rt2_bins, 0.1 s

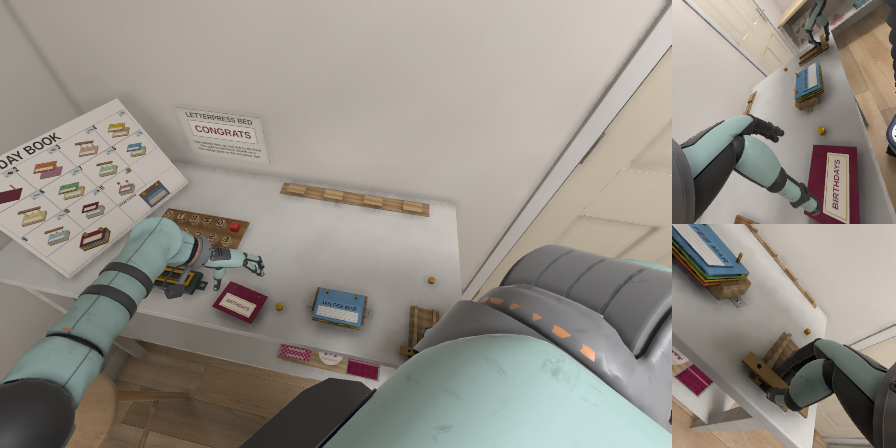R 91 -342 821, 0 0 -100, 62 -78 0, 15, tips 13 26 104, 18 53 105, 4 54 104. L 457 -111 905, 0 0 -100, 27 96 0, 81, tips 13 10 103, 18 -89 104, 3 -90 105. Base. Head -40 49. Camera 62 -53 1500, 49 -42 -76, -64 -77 1

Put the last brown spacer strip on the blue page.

0 128 128 133 128 128 128 255 128 128 128 128 128 128 128 128 128 128 128 128 128 128 128 0 128 128 128 128 128 128 128 128 128 128 128 128 128 128
